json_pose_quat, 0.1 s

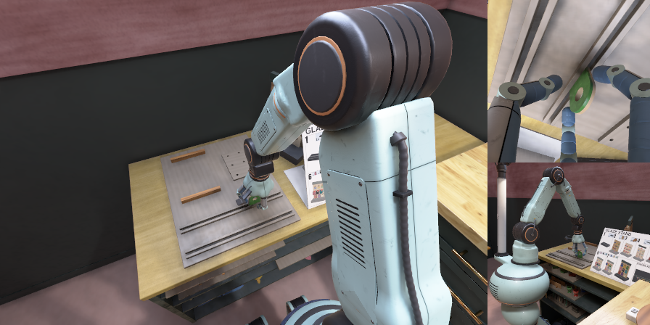R 384 -10 60, 0 0 -100, 100 0 0, 48, tips 0 -17 147, 34 19 147, -34 19 147. Base. Camera 45 180 697, 61 -25 -75, -38 -92 0
{"arm": {"position": [0.384, -0.010, 0.060], "rotation": [0.000, 0.706, 0.708, -0.001], "gripper": 0.048, "thumb": [0.000, -0.017, 0.147], "index": [0.034, 0.019, 0.147], "middle": [-0.034, 0.019, 0.147]}, "base": [0.000, 0.000, 0.000]}

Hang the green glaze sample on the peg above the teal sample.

{"arm": {"rotation": [0.001, 0.706, 0.708, -0.001], "gripper": 0.046, "index": [0.030, 0.018, 0.147], "middle": [-0.031, 0.018, 0.147]}}
